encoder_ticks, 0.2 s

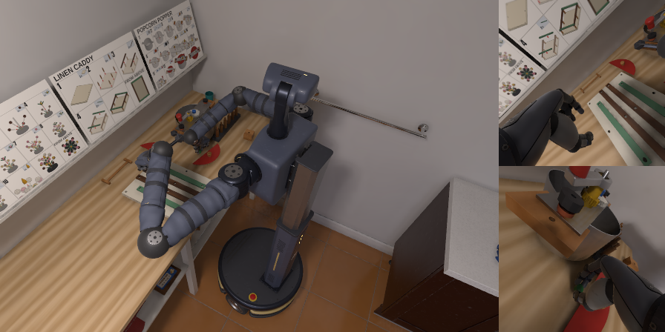R joints 84 4 -113 81 69 -98 151, 526 -52 879, 0 0 -100, 33 -94 0, 10, tips 16 33 124, 24 57 125, 6 59 125, -10 41 58, -21 40 53. L joints 86 88 -69 138 74 -79 53, 411 314 1124, 0 -1 -100, -100 -3 0, 25, tips 15 -19 124, 15 -74 125, 6 -44 74, -10 -40 66, -21 -39 60. Torso joints 745. Base. Camera -334 761 2090, 36 -56 -75, -79 -60 7
3000,2097,762,2964,2830,931,3770,10,16,33,124,24,57,125,6,59,125,-10,41,58,-21,40,53,3031,3044,1266,3619,2889,1150,2656,25,15,-19,124,15,-74,125,6,-44,74,-10,-40,66,-21,-39,60,745,0,0,2048

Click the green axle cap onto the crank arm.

3053,2113,781,3004,2865,904,3761,0,16,45,120,23,51,124,6,54,123,-10,41,57,-21,41,51,3042,3039,1276,3614,2904,1136,2652,25,15,-19,124,15,-74,125,6,-44,74,-10,-40,66,-21,-39,60,737,0,0,2048
